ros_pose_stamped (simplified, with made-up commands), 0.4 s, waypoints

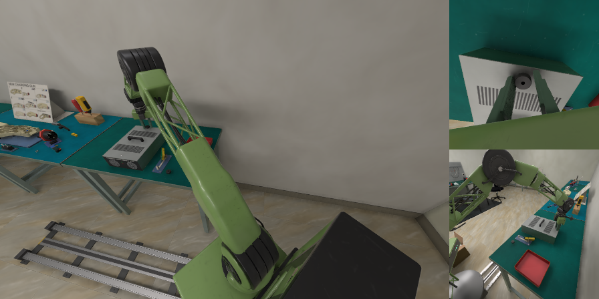R 1033 1 92, 1 0 -100, -41 -91 0, 34. Camera 5 142 693, 57 -47 -67, -63 -78 0
pose: {position: {x: 1.0330, y: 0.0010, z: 0.0916}, orientation: {x: -0.978, y: 0.208, z: -0.002, w: 0.002}}
gripper: {position: 0.0340}

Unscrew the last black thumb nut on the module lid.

pose: {position: {x: 1.0334, y: 0.0021, z: 0.0921}, orientation: {x: -0.951, y: 0.309, z: -0.001, w: 0.002}}
gripper: {position: 0.0333}
